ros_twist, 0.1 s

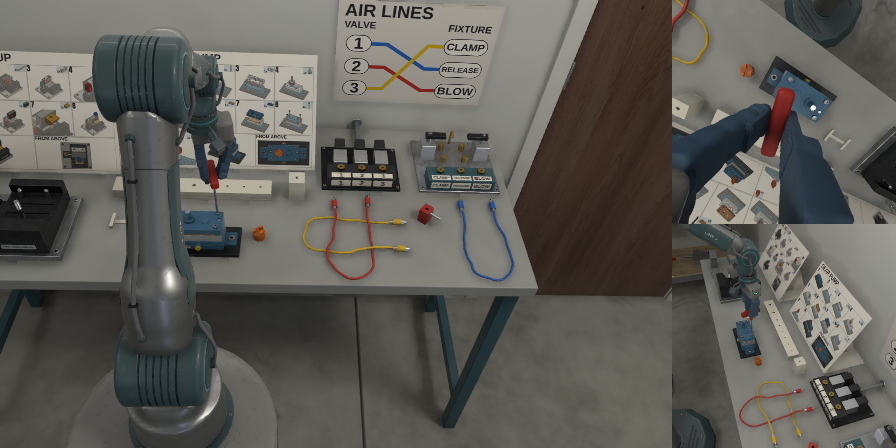R 510 157 1052, -1 0 -100, -53 85 1, 17. Camera -329 -312 1928, 66 14 -73, 27 -96 6

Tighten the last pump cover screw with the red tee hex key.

twist: {linear: {x: 0.020, y: 0.004, z: 0.000}, angular: {x: -0.02, y: -0.02, z: -2.05}}
gripper: {position: 0.000}
